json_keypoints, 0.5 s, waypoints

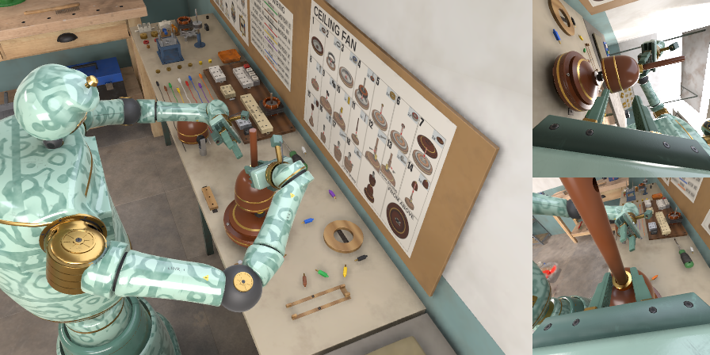R 524 8 256, -15 86 -50, 99 17 -1, 32. L 522 182 180, -1 -100 0, -45 1 89, 41. Base. Camera 212 -854 1103, 27 67 -70, 93 -38 -1
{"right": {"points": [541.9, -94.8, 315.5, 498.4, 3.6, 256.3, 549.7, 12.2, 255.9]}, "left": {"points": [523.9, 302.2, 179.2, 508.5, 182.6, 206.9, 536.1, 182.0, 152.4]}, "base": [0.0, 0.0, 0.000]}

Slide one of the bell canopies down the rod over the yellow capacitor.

{"right": {"points": [541.6, -93.9, 287.5, 503.0, 5.3, 228.2, 544.5, 12.3, 227.8]}, "left": {"points": [523.9, 302.4, 179.1, 508.5, 182.7, 206.9, 536.0, 182.1, 152.4]}}
